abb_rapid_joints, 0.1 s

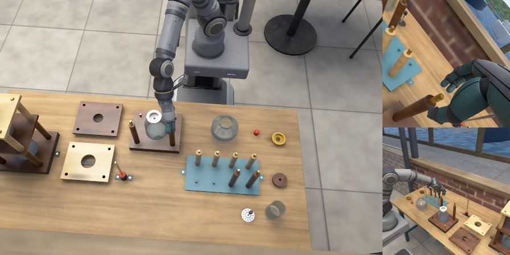R joints 64 19 45 108 19 27 -49, 510 -126 215, 3 2 -100, 98 18 3, 38, tips 13 14 105, 18 65 106, 3 65 105. Torso joints 469. Base. Camera 1012 -47 1206, -45 0 -90, -6 100 3
MoveAbsJ [64.4,19.0,44.8,107.8,18.8,27.4,-49.2], vmax, fine, tool0;
g_MoveTo 38.2;
Set_thumb [12.6,14.2,104.7];
Set_index [17.7,65.0,105.6];
Set_middle [3.0,65.1,105.4];
Set_torso [468.5];
Set_base [0.0,0.0,0.0];

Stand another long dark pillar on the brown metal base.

MoveAbsJ [60.5,17.4,43.5,102.8,16.5,32.8,-43.8], vmax, fine, tool0;
g_MoveTo 38.6;
Set_thumb [12.8,13.9,104.7];
Set_index [17.7,64.7,105.6];
Set_middle [3.1,64.7,105.3];
